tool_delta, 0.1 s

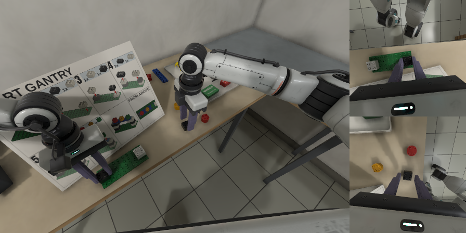R 47 456 337, 0 100 0, 42 0 -91, 48. L -224 465 143, 10 99 -13, -79 0 -61, 30. Base. Head -6 52. Camera 1293, 0 78 62, 100 0 0

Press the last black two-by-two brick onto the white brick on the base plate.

R500500513500500500500 L499500506499500500486 B500500500
